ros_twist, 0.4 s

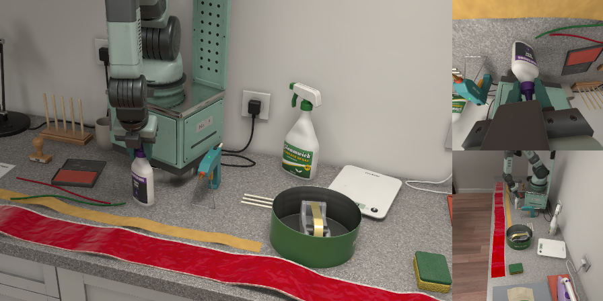R 180 68 146, -37 -20 -91, 48 -88 0, 29. Camera 1022 834 774, -75 -46 -48, -54 84 4

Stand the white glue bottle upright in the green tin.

twist: {linear: {x: 0.000, y: 0.001, z: 0.043}, angular: {x: 0.00, y: 0.00, z: 0.00}}
gripper: {position: 0.023}
